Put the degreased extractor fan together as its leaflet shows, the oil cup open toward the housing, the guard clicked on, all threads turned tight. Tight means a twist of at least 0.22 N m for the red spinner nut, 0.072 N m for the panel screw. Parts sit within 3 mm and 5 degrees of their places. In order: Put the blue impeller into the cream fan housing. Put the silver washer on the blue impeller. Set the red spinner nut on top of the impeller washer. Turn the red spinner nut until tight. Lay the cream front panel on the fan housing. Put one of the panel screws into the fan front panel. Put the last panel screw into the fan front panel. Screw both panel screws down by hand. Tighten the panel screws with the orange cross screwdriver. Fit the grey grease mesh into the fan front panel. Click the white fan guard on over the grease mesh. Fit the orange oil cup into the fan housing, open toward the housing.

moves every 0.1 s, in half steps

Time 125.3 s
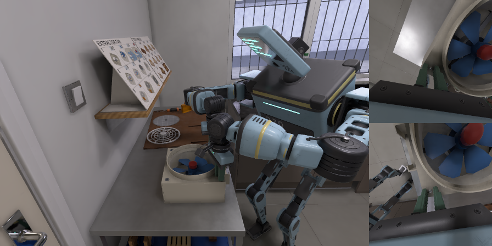C526 R528624437501600500400501497016e506582511 L526624388501600500473500596016e592574347

R500500500500394500500 L500500500498394499500
R500500500500394500500 L500498500500394500500
R500500500500394500500 L500498500499392502500
R500500500500394500500 L500500500500392500500
R500500500500394500500e499496502 L500500500500394500500
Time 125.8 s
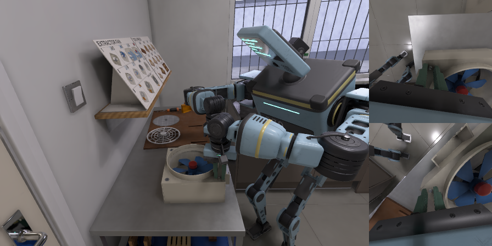C526 R528624437501600500456501410016e506582511 L526624388500600500402500520016e592573347

R500500500500396500500 L500500500500394500500
R500500500500396500500 L500500500498394499500
R500500500500394500500 L500500500500418500500
R500500500500394500500 L500500500500460500500
R500500500500418500500
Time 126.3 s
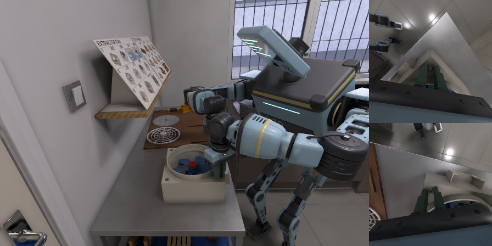C526 R528624437501600500551500414016e506582510 L526624388500600499416500446016e592573347

R500500500500460500500
L500500500500500500500
hold
L500500500500500500484
hold
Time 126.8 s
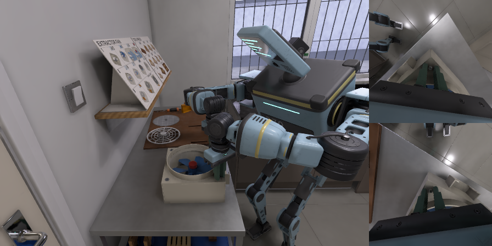C526 R528624437501600500565499424016e506582510 L526624388500600499416500446016e592573347

hold
hold
R500500500500500500484 L500500500500524500500
L500500500500566500500
R500500500500524500500e499494502 L500500500500596500500
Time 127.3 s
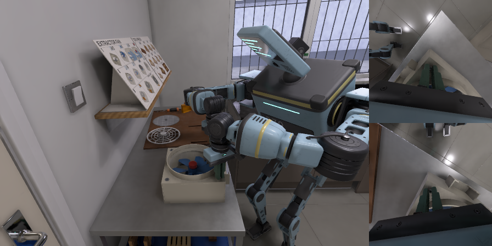C526 R528624437501600500565499424008e506582510 L526624388500600499406500466007e592573347

R500500500500566500500 L500500500500606500500
R500502500500594500500 L500500500500606500500
R500502500500604500500 L500500500500606500500
R500502500500606500500 L500500500501606498500
R500502500500606500500e499496502 L500500500501608498500
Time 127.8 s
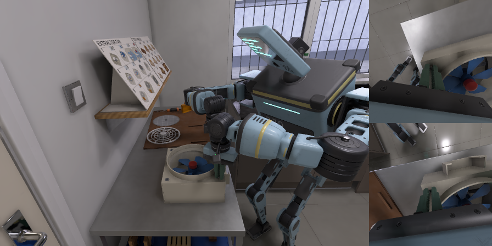C526 R528624437501600500490500401007e506582510 L526624388500600499420501560007e592574347

R500502500500604500500 L500500500500608500500
R500502500500604500500 L500500500500606500500
R500502500500606500500 L500500500500606500500e498494501
R500502500500606500500 L500500500500606500500
R500502500500606500500e499496502 L500500500501606498500
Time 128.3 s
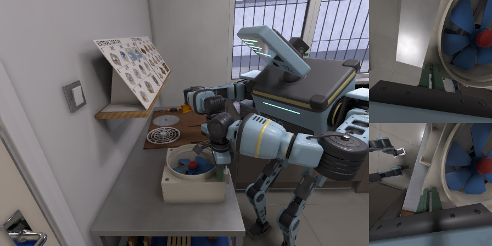C526 R528624437501600500411501454007e506582510 L526624388500600499507501600007e592573347

R500502500500606500500 L500500500501606498500
R500502500500606500500 L500500500500608500500
R500502500500604500500 L500500500502608501500
R500502500500604500500 L500500500502606499500
R500502500500606500500e499498502 L500500500501606498500
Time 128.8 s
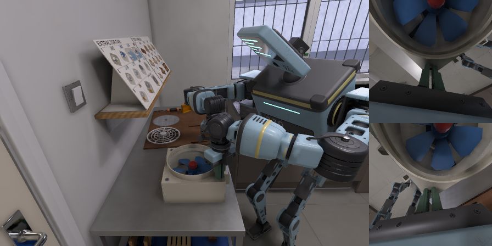C526 R528624437501600500412500548007e506582510 L526624388500600499588500548007e592574347

R500502500500606500500 L500500500500606500500
R500502500500606500500 L500500500500606500500
R500502500500606500500 L500500500500606500500
R500502500498606499500e499498502 L500500500500608500500
R500502500498604499500 L500500500501584498500e500496500
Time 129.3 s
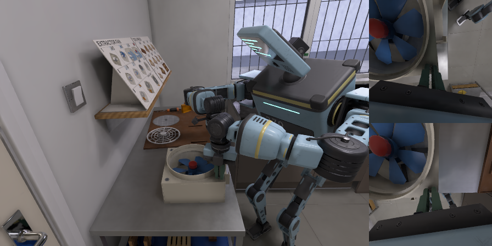C526 R528624437501600500492500600007e506581511 L526624388500600499588500452007e592574347

R500502500500604500500 L500500500501540498500
R500502500501606498500 L500500500500510500500
R500502500501606498500
R500502500500582500500
R500502500500540500500
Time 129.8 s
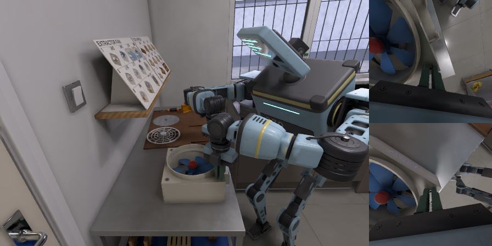C526 R528624437501600500575500567007e506582510 L526624388500600499578499437007e592574347

hold
hold
R500502500500500500510 L500500500500500500510
R500502500500500500509 L500500500500500500509
hold
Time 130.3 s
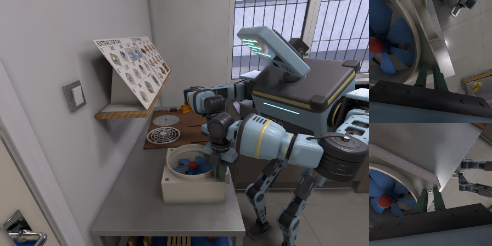C526 R528624437501600500578500562015e506582511 L526624388500600499578499437017e592574347

R500500500500498500500
R500498500500492500500 L500500500500492500500
R500498500500456500500 L500500500500456500500
R500500500500416500500e499494502 L500500500500416500500
R500502500500398500500 L500500500500398500500
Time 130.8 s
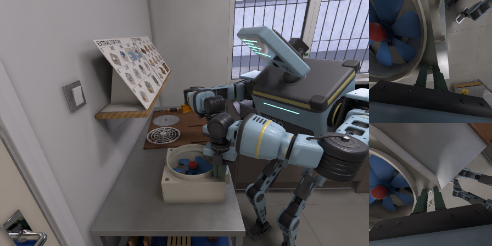C526 R528624437501600500562500579016e506581511 L526624388500600499590499456016e592574347

R500500500500394500500 L500500500500394500500
R500500500500394500500 L500502500500392500500
R500500500500394500500 L500502500498392499500
R500500500500394500500e499496502 L500500500498394499500
R500500500500396500500 L500498500500394500500
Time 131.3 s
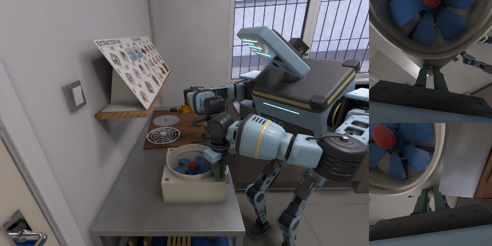C526 R528625437501600500459500591016e506581510 L526624388501600499580500560016e592574347

R500498500500396500500 L500500500499394502500
R500500500500394500500 L500502500499394502500
R500500500498394499500 L500500500500394500500
R500500500498394499500 L500500500500394500500
R500500500500394500500e499494502 L500500500500392500500e500492500
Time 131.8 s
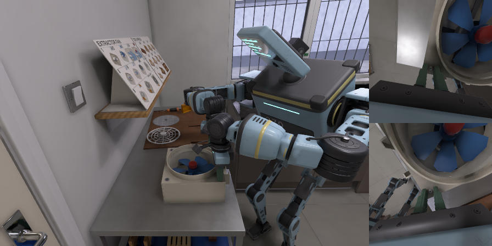C526 R528624437501600500404501526016e506582511 L526624388501600499503501600016e592574347

R500500500499394502500 L500500500500392500500
R500500500499396502500 L500498500500394500500
R500500500500396500500 L500500500500394500500
R498500499500394500500 L500500500498394499500
R500500500500394500500 L500500500498394499500
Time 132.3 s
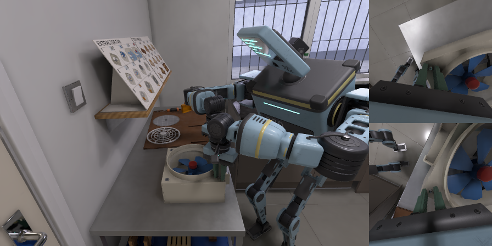C526 R528624437501600500432500427016e506582511 L526624388501600499412501548016e592573347

R500500500500396500500e500496500 L500500500500394500500
R500500500500394500500 L500500500499392502500
R500500500500394500500 L500500500500392500500
R500500500500394500500 L500500500500402500500
R500500500500394500500 L500500500500438500500
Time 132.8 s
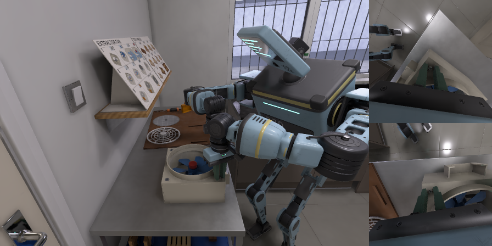C526 R528624437501600500514500401016e506582511 L526624388501600499408500462016e592573347

R500500500500402500500e500496500
R500500500500438500500
L500500500500500500500
hold
L500500500500500500484
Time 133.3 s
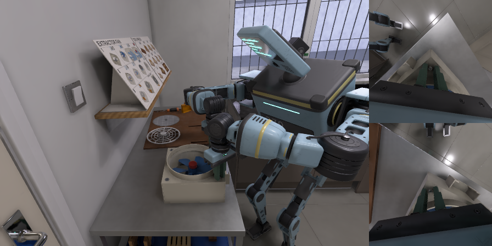C526 R528624437501600500565499424016e506581511 L526624388500600499416500445016e592573347

hold
hold
hold
R500500500500500500484 L500500500500508500500
L500500500500544500500
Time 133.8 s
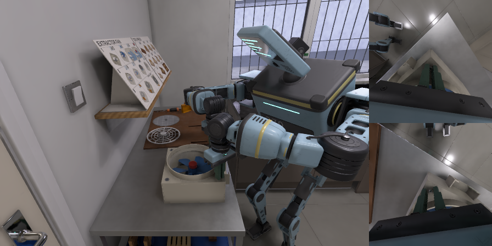C526 R528624437501600500565499424015e506581511 L526624388500600499415500448007e592573347

R500500500500506500500 L500500500500584500500
R500502500500544500500 L500500500500604500500
R500502500500584500500 L500500500500606500500
R500502500500602500500 L500500500500606500500
R500502500500604500500e500496500 L500500500500606500500
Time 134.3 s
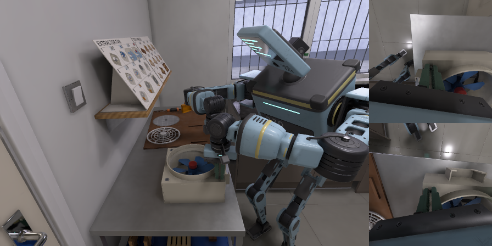C526 R528624437501600500519499402007e506582511 L526624388500600499406500534007e592574347

R500502500500604500500 L500500500500606500500
R500502500500606500500 L500500500501606498500
R500502500500606500500 L500500500501608498500
R500502500501606498500 L500500500500608500500e498494501
R500502500501606498500 L500500500500606500500
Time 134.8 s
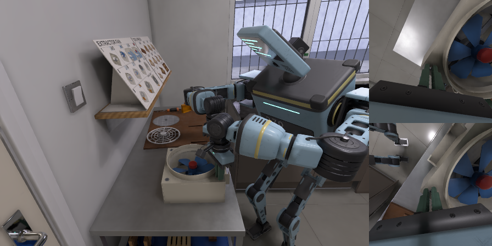C526 R528624437501600500436500423007e506582511 L526624388501600499468501595007e592574347

R500502500500606500500e499496502 L500500500500606500500
R500502500500604500500 L500500500500606500500
R500502500500604500500 L500500500500606500500
R500502500500606500500 L500500500500606500500
R500502500500606500500 L500500500501606498500
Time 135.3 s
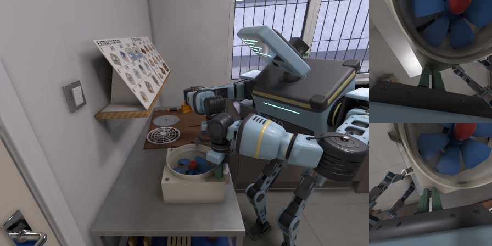C526 R528624437501600500401501511007e506582511 L526624388500600499562501579007e592574347

R500502500500606500500e500496500 L500500500501608498500
R500502500500606500500 L500500500501608498500
R500502500501606498500 L500500500502606501500
R500502500501606498500 L500500500502606501500
R500502500500604500500 L500500500500606500500
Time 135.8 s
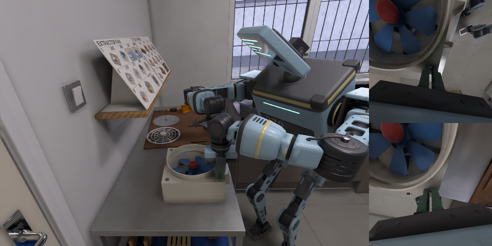C526 R528624437501600500464501593007e506582511 L526624388500600499598500481007e592574347

R500502500500604500500e500496500 L500500500500600500500
R500502500500606500500 L500500500500562500500
R500502500500606500500 L500500500500522500500
R500502500500606500500
R500502500501598498500
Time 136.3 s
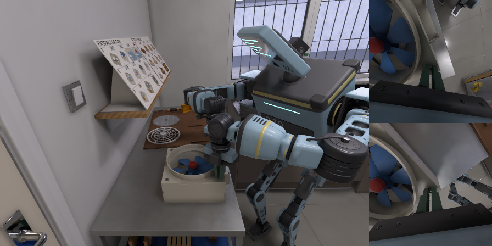C526 R528624437500600500558500582007e506582511 L526624388500600499578500438007e592574347

R500502500501562498500e499496502
R500502500500522500500
hold
hold
R500502500500500500510 L500500500501500498510
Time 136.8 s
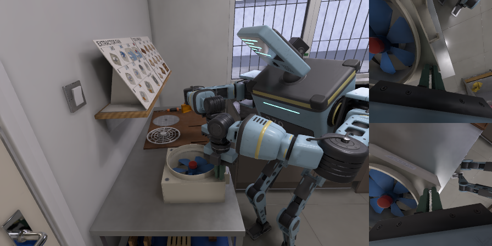C526 R528624437501600500578499563007e506581511 L526624388500600499578500438007e592574347

R500502500500500500509 L500500500501500498509
hold
hold
R500498500500476500500 L500500500499476502500
R500498500500434500500 L500500500499434502500
